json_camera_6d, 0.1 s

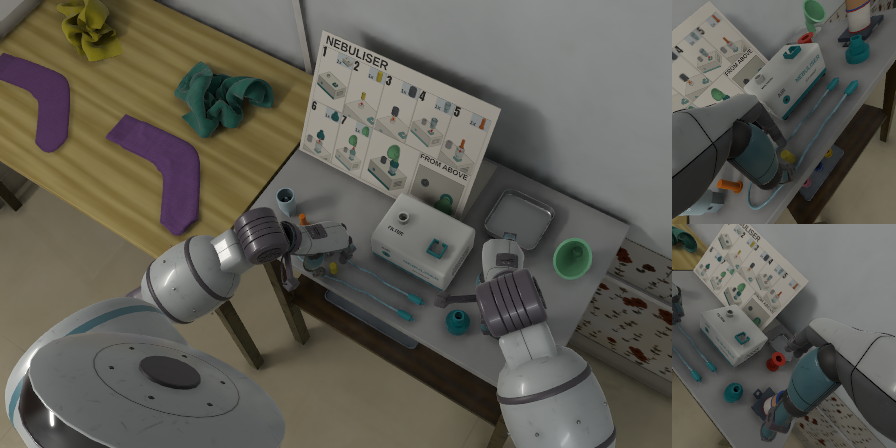R 276 113 1301, 9 47 88, 22 -87 44, 119, tips 21 -14 152, 30 130 154, 6 130 155. L -9 85 1558, 9 47 88, -85 50 -19, 18, tips 21 -31 153, 22 -85 155, 9 -55 93. Base. Camera 2220, -9 -47 -88
{"right": {"position": [0.276, 0.113, 1.301], "rotation": [-0.970, -0.155, 0.187, 0.225, -0.868, 0.443], "gripper": 0.119, "thumb": [0.021, -0.014, 0.152], "index": [0.030, 0.130, 0.154], "middle": [0.006, 0.130, 0.155]}, "left": {"position": [-0.009, 0.085, 1.558], "rotation": [0.527, 0.724, -0.446, -0.845, 0.501, -0.186], "gripper": 0.018, "thumb": [0.021, -0.031, 0.153], "index": [0.022, -0.085, 0.155], "middle": [0.009, -0.055, 0.093]}, "base": [0.000, 0.000, 0.000]}

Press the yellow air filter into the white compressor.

{"right": {"position": [0.276, 0.113, 1.301], "rotation": [-0.970, -0.157, 0.186, 0.225, -0.867, 0.444], "gripper": 0.119, "thumb": [0.021, -0.014, 0.152], "index": [0.030, 0.130, 0.154], "middle": [0.006, 0.130, 0.155]}, "left": {"position": [-0.009, 0.085, 1.558], "rotation": [0.526, 0.724, -0.446, -0.845, 0.501, -0.185], "gripper": 0.012, "thumb": [0.021, -0.036, 0.153], "index": [0.023, -0.079, 0.155], "middle": [0.009, -0.055, 0.093]}, "base": [0.000, 0.000, 0.000]}
